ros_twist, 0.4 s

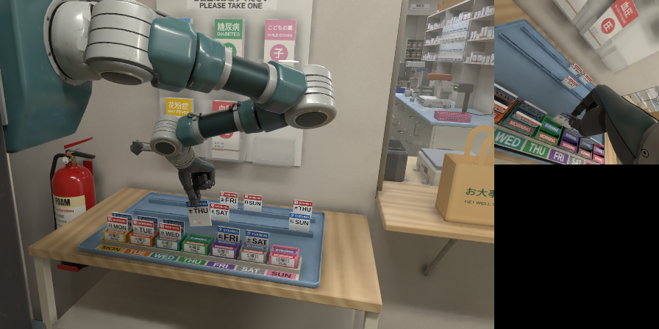R 410 -161 151, 1 -17 -99, 99 -13 3, 0, tips 15 37 124, 16 52 126, 6 45 63, -10 42 57, -21 41 51. Base. Camera -476 -450 527, 94 17 -28, 19 -98 3

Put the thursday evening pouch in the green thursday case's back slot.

twist: {linear: {x: 0.000, y: 0.000, z: -0.032}, angular: {x: 0.00, y: 0.00, z: 0.00}}
gripper: {position: 0.000}
thumb: {thumb_x: 0.000, thumb_y: 0.000, thumb_z: 0.000}
index: {index_x: 0.000, index_y: 0.000, index_z: 0.000}
middle: {middle_x: 0.000, middle_y: 0.002, middle_z: -0.002}
ring: {ring_x: 0.000, ring_y: 0.000, ring_z: 0.000}
little: {little_x: -0.002, little_y: 0.004, little_z: -0.004}
cmd_vel: {linear: {x: 0.000, y: 0.000}, angular: {z: 0.000}}
